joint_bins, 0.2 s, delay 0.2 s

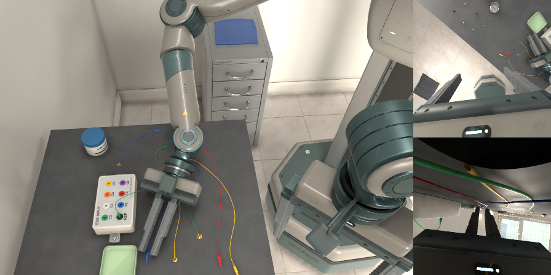R joints 60 48 -91 90 -21 -27 -80, 810 -266 19, 90 28 -34, -30 95 0, 16. L joints 100 10 -88 63 97 -97 54, 720 35 268, 0 0 -100, 0 -100 0, 128. Torso joints 689. Camera 976 16 784, -50 -38 -78, -60 80 0

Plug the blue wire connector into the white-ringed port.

126 127 129 126 126 129 129 32 128 128 128 128 128 128 128 255 128
